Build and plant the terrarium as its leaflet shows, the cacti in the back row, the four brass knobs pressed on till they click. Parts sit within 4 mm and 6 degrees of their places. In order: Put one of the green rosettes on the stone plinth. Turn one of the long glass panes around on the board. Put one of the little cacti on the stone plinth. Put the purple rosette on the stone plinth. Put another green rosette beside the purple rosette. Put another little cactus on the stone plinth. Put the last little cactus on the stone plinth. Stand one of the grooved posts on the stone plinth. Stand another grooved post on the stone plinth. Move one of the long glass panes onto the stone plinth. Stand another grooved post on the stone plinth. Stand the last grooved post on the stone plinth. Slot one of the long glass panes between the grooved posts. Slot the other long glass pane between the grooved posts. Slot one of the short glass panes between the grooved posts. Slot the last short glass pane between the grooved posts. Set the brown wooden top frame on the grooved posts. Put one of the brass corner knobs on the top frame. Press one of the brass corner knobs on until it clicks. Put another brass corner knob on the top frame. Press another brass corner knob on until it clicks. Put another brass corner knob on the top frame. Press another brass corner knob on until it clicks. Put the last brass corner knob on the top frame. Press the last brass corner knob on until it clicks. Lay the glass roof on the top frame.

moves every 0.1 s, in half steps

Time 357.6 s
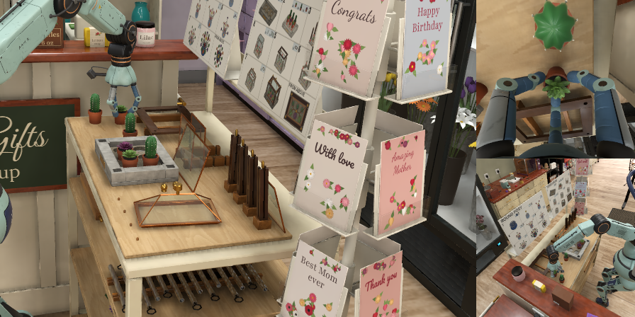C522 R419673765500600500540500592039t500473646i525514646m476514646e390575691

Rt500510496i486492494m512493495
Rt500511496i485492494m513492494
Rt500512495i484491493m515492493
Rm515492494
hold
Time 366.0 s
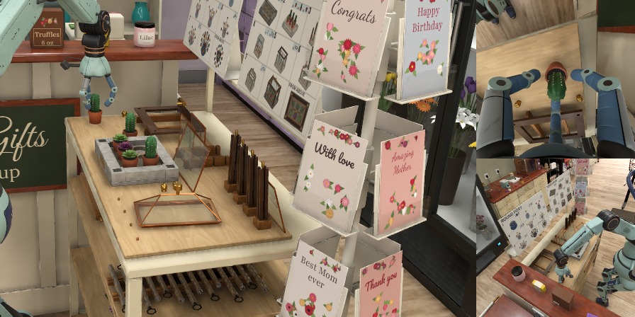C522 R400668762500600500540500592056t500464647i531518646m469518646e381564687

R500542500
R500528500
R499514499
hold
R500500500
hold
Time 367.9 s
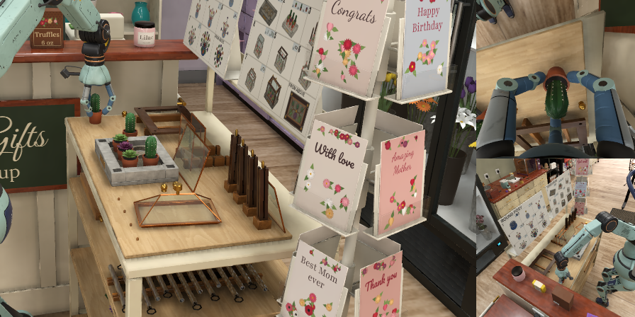C522 R400673762501600500540500592039t500474646i525514646m476514646e382567689

Rt500513495i485491494m513492494
Rt500511496i487492495m511493495
Rt500512495i485491494m513492494
Rt500513495i484490493m514491493
hold
Rm514491494
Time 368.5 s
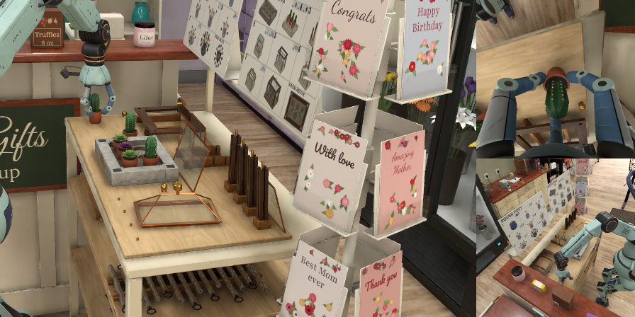C522 R400673762501600500539500592038t500474646i525514646m477514646e382567689

R501492496
R503480487
R508468464
R516462437
R523462416
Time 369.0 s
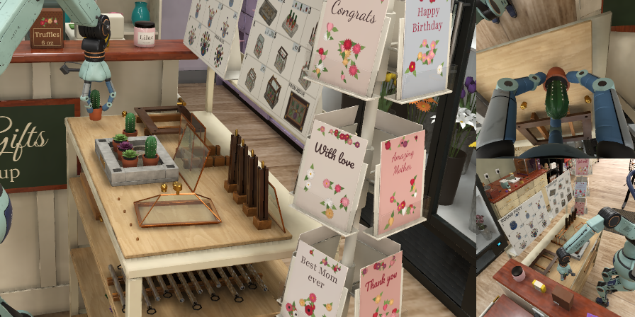C522 R402668754501600500540500592038t500474646i525514646m477514646e382560683

R524460406
R524460406
R525462408
R531464407
R537466407497500500500
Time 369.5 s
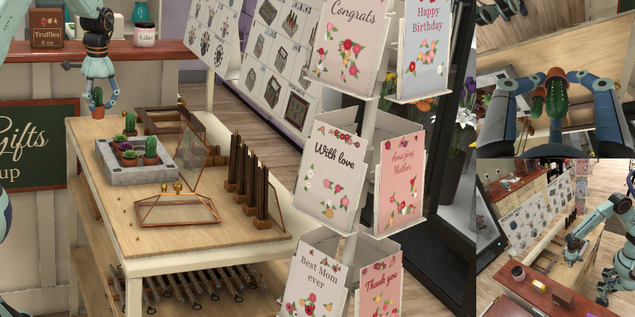C522 R409658729500600501539499592038t500474646i525514646m477514646e382545663

R545472409
R553478413
R562482418m513490493
R567488421497500500500
R575494425
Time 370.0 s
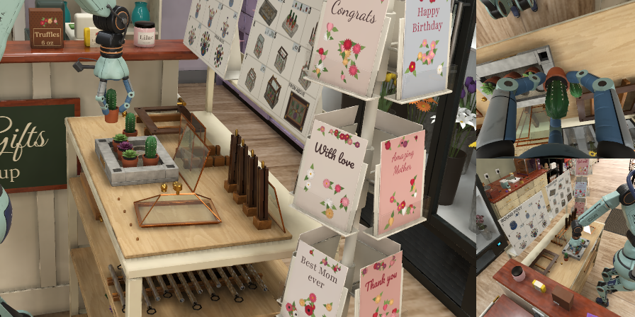C522 R423652706500600500539500592038t500474646i525514646m477513645e384539649

R579498429
R581502433
R581506433
R571522440497500497500
R557548454
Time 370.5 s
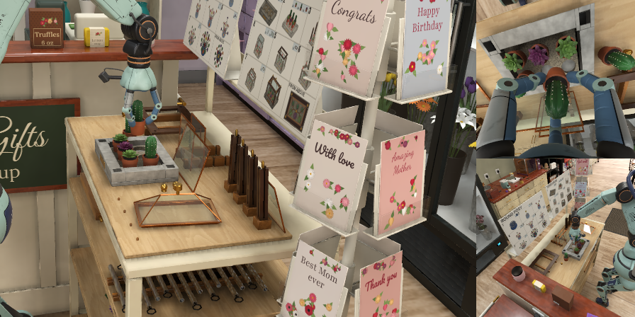C522 R444654688500600499539501592038t500474646i524514646m477513645e390540644

R535558472
R515550489
R503532497
hold
R500502500
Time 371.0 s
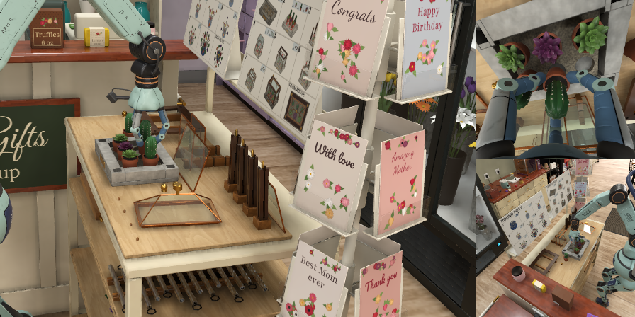C522 R449665684500600499539501592038t500474646i524514646m477513645e397544647

hold
hold
hold
R499512501
R497524503
R497528503
